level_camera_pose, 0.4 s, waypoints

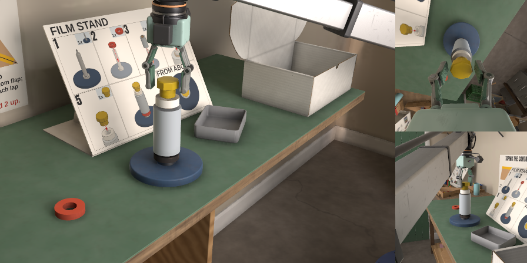R -45 330 915, 0 100 0, 97 0 -24, 58. Camera 522, 2 43 90, 100 -4 0
R489583479500600500597500476058

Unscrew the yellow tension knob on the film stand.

R489582479500600500527500404058
